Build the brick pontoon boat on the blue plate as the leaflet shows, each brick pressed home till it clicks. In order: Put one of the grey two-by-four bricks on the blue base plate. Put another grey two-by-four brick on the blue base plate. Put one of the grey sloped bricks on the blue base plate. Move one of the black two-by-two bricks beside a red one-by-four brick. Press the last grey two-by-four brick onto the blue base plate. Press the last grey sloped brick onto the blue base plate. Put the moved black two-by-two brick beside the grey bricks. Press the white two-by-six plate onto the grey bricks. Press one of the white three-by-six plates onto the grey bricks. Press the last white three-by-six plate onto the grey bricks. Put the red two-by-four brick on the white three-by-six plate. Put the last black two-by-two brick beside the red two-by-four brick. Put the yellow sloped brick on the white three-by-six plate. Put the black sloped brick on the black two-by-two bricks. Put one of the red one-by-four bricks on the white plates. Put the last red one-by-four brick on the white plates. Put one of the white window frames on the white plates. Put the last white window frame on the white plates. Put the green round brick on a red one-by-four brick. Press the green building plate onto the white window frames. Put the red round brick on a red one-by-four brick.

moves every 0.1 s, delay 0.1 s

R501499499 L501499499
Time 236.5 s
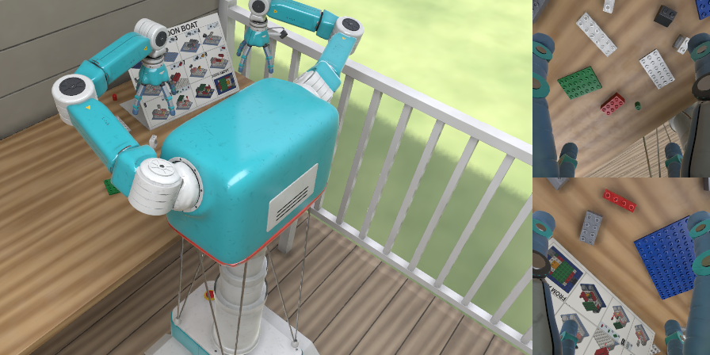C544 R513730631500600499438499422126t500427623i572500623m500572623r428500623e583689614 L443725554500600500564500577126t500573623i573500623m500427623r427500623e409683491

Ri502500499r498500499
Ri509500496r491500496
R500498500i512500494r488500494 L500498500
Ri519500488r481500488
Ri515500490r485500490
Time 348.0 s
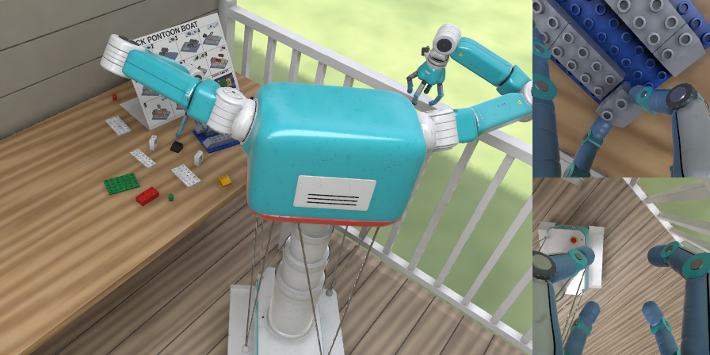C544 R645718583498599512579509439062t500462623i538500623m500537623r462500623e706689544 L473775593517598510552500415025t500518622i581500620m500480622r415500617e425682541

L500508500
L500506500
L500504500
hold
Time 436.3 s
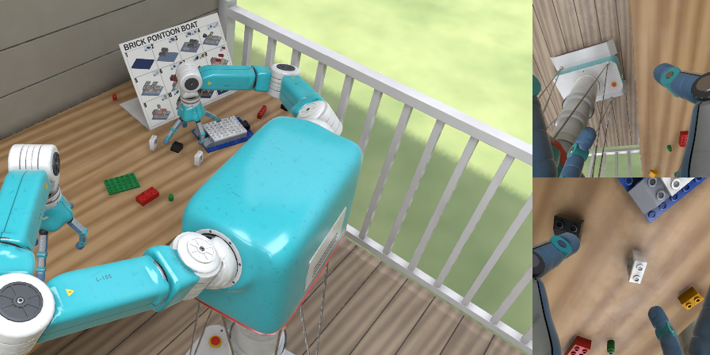C544 R467760562505600503562500422082t500449623i596500608m500545623r404500608e536714580 L419711408500600500400500501073t500543623i594500611m500457623r407500611e433661337

R477499453499496501500t500508500m500488500e466501487
R476498453499495502500t500507500m500495500e466496486
R476498453499495502500t500511500m500495500e466498483
R476499453499495501500t500512500m500496500
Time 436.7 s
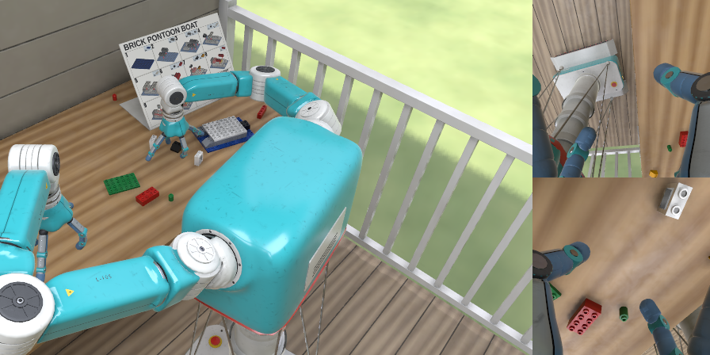C544 R456760541503600502568500426061t500459623i596500608m500534623r404500608e521714574 L419711408500600500400500501073t500543623i594500611m500457623r407500611e433661337

R477501453499495501500t500503500m500494499
R477504455499495502500t500511497i497500503m500480494r503500503
R480512460499495502500t500504499i499500500m500496499r500500501
R484520468499496501500t500512497i497500503m500488496r503500503
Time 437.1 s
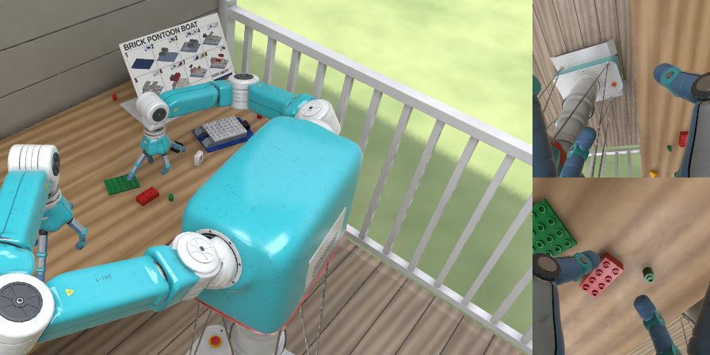C544 R445763520501600501573500432035t500472622i596500609m500520621r404500609e503716561 L419711408500600500400500501073t500543623i594500611m500457623r407500611e433661337

R491523481499496501500t500499502i501500499m500509503r499500499
R498521493499496501500i503500497
R501513499t500495502i503500497
Ri503500497
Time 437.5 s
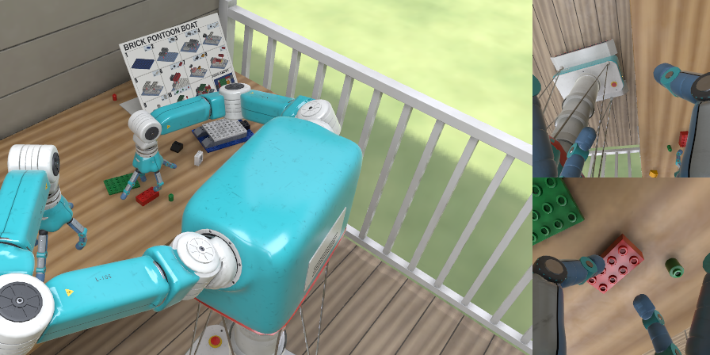C544 R443772515501600500577500436041t500472623i594500610m500526623r405500610e501720557 L419711408500600500400500501073t500543623i594500611m500457623r407500611e433661337

R500499500500500501500m500502500
hold
R501499499
R497503497
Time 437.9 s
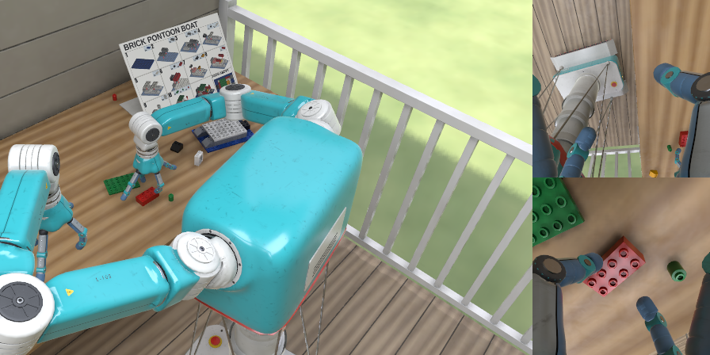C544 R443772515500600500577500436045t500470623i594500610m500529623r405500610e501721557 L419711408500600500400500501073t500543623i594500611m500457623r407500611e433661337

R494509495
R495514496
R498515497t500505500i502500498m500496500
R500512499t500506500m500495500
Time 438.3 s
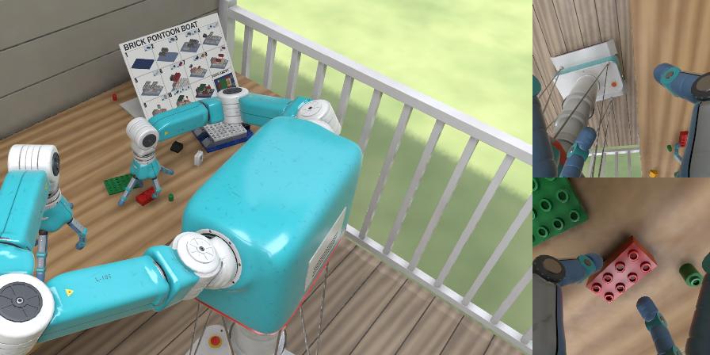C544 R440777513500600500577500436045t500471623i594500610m500529623r405500610e500722555 L419711408500600500400500501073t500543623i594500611m500457623r407500611e433661337

R501509500t500506500m500495500
R500505500t500506500m500495500
Rt500506500m500495500
Rt500506500m500495500
